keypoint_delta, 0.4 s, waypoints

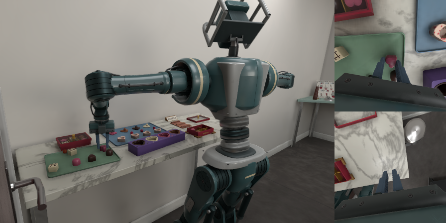R 446 331 1387, -1 100 -1, 78 1 62, 13. L -296 420 922, 0 100 1, 96 0 29, 29. Base. Camera 1331, 1 25 97, 100 -3 0

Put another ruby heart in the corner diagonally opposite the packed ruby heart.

R500500500500500500500500500 L512470511496501496504501499 B500500500
